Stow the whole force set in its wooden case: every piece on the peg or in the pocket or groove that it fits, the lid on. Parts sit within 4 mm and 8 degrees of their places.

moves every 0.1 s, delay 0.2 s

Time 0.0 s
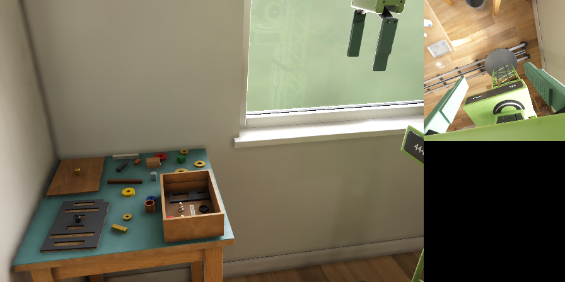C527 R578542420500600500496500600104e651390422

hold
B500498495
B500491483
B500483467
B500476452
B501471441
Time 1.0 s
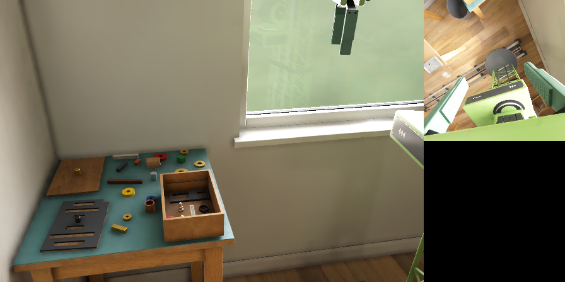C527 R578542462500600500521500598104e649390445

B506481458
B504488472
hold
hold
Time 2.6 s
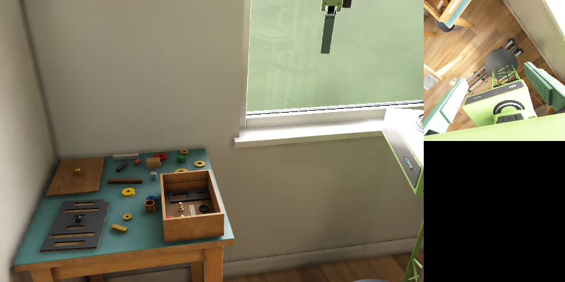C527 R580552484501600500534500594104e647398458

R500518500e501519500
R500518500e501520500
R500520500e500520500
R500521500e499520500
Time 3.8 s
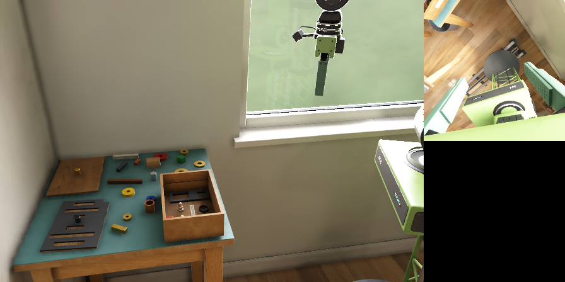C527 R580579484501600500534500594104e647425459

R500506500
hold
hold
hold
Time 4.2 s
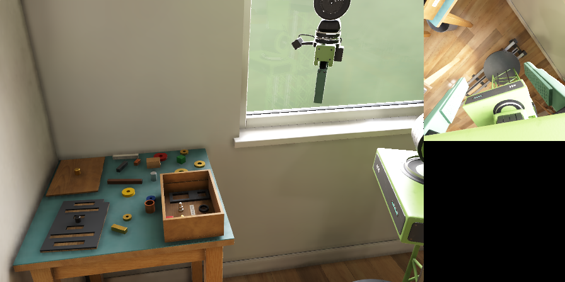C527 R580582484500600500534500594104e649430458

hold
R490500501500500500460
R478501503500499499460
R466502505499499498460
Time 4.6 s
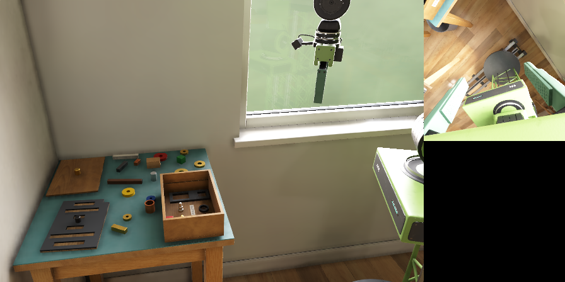C527 R578582484500600500534500594104e647430458

R458501506499499499460
R453501507500498499460
R451502507500498498460
R450504507499498498473
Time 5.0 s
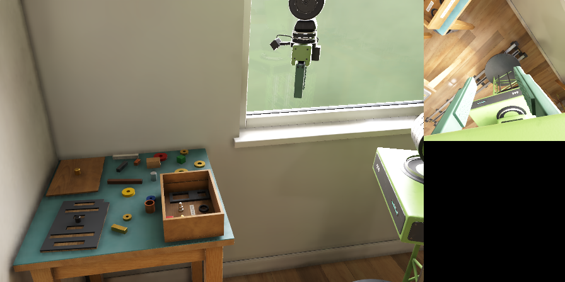C527 R561582487503600499532500595053e631432463

R451504507499498499500
R452504507499498499500
R451505507500498499500
R450506507500498498500
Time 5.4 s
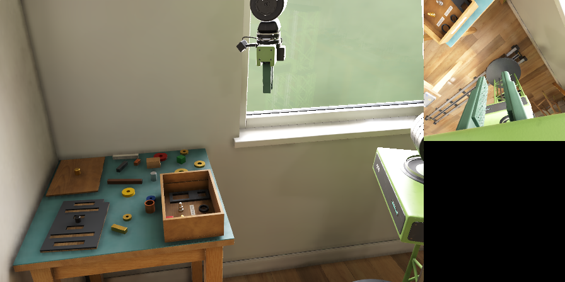C527 R539584490506600498529500596026e611436469

R451507507499498498500
R452508507499498498500
R452509507500498498500
R452510507500498499500
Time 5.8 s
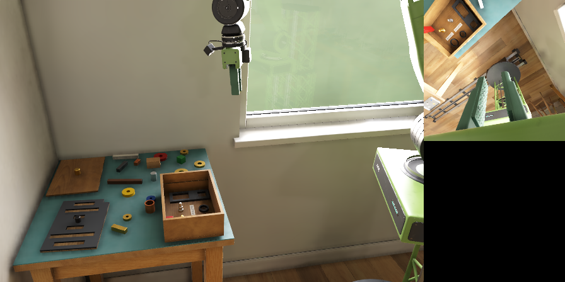C527 R517587494510599497526500597026e591444473

R452512507499498498500
R453513507499498498500
R453515506500497498500
R454516506500497498500
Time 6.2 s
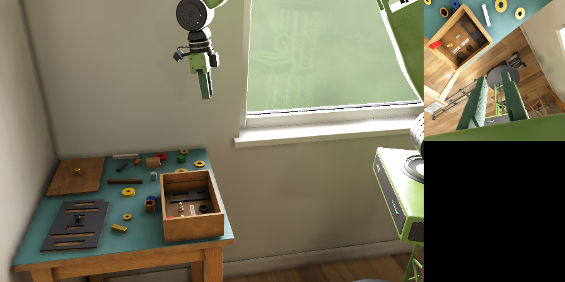C527 R496592497514599497523500597026e572454477

R455518507499498498500
R459520507499498498500
R464519506500497498500
R472515504500498498500
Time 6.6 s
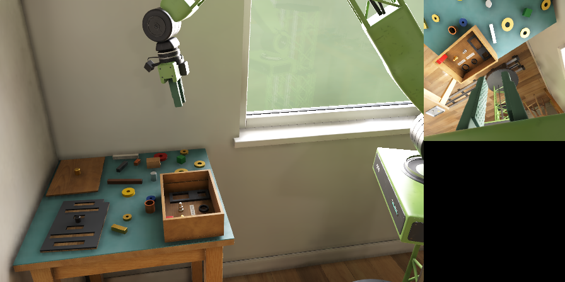C527 R476599501518598496519500598026e554467481

R481511503500499499500
R491505502
hold
hold
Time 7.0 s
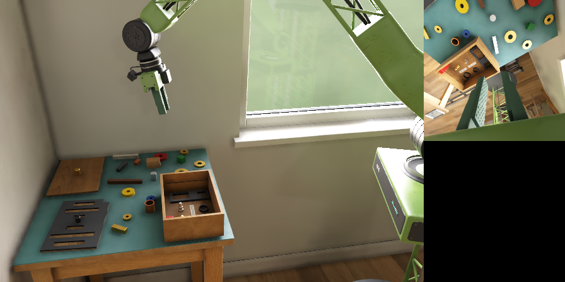C527 R467604502521598496517500599026e545474482

hold
R495508502500500502500
R490517505501500505500
R485529508501501506500
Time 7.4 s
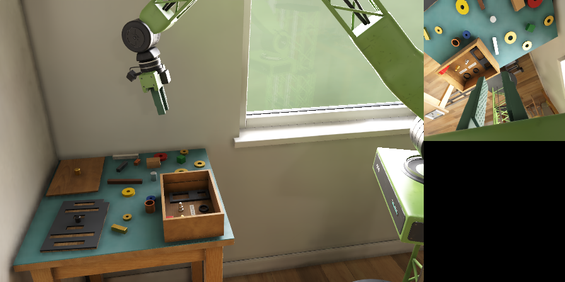C527 R466605502519598497517500599026e544475482

R483536510501501507500
R483542511501501506500
R485544509501501506505
R486546507501500505500
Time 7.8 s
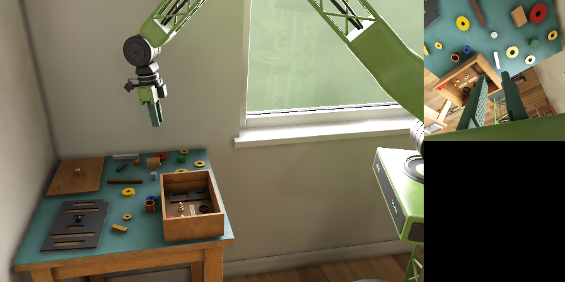C527 R459621507510599498518500598026e537482486

R488547506501500505500
R490548505501501504500
R493546504501501504500
R495544502
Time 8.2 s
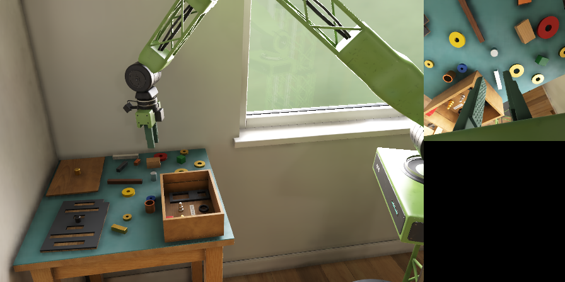C527 R454642510504600499519500598031e528494489

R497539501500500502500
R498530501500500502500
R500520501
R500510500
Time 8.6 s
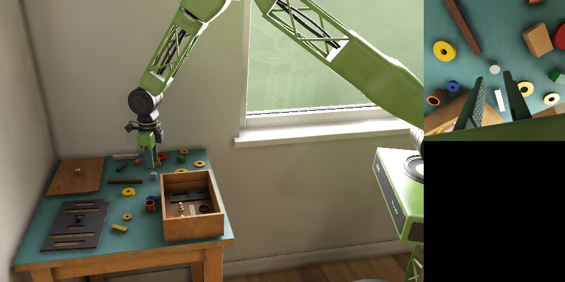C527 R452659510501600500519500598031e521504492

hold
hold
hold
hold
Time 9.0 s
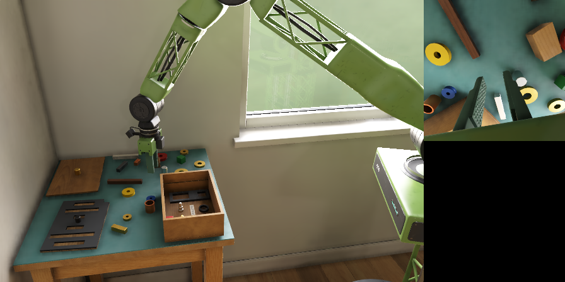C527 R452661510500600500519500598031e520506492

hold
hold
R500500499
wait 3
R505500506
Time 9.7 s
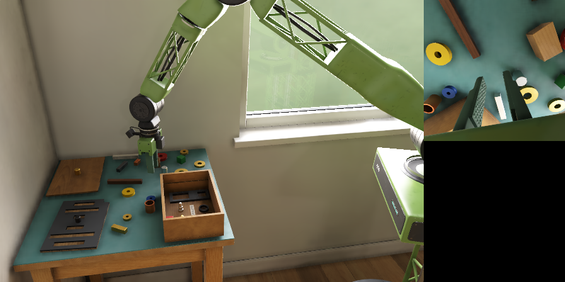C527 R452661510500600500519500598031e520506492

R511499512
R514499517
R516500518
R514501516
R510500512
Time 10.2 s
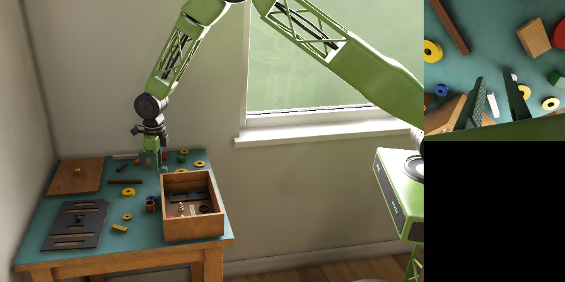C527 R457661516500600500519500598031e522504497

R505500506
hold
hold
hold
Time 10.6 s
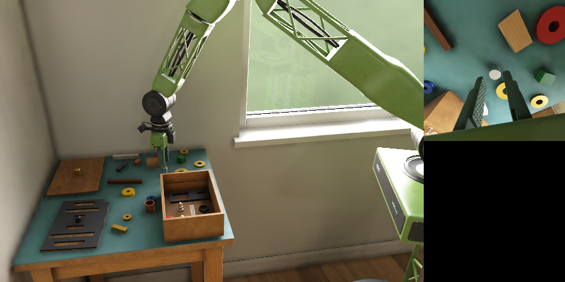C527 R461661520500600500519500598031e524503499

R500506500
R500512500
R500516501
R500516500
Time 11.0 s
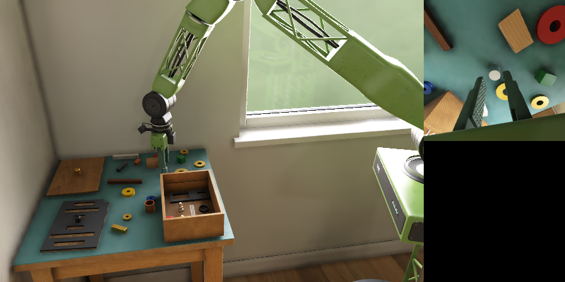C527 R461664520500600500519500598031e522505499

R500512500
R500508500
R500504500
R500502500
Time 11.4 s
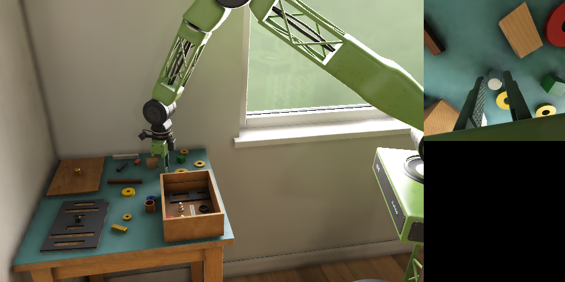C527 R461669520500600500519500598031e520509500

hold
R500499500500500500479
R500500500
hold
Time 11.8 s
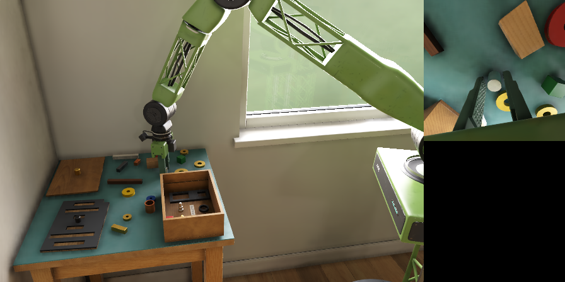C527 R461670520500600500519500598029e520509500

hold
hold
hold
hold
